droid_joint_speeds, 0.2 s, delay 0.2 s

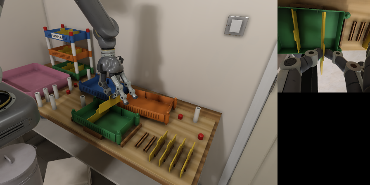R joints 10 22 0 123 -23 45 77, 470 -106 1011, -8 -11 -99, 2 -99 11, 0, tips 0 -13 176, 30 107 171, 0 9 178, -30 99 175. Torso joints 856. Camera -60 -571 1422, 74 45 -50, 53 -85 3

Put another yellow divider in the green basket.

[-0.04, 0.17, -0.04, -0.01, 0.01, -0.17, 0.10, 1.00, 0.000, 0.000, 0.000, 0.000, 0.000, 0.000, 0.000, 0.000, 0.000, 0.000, 0.000, 0.000, 0.000]
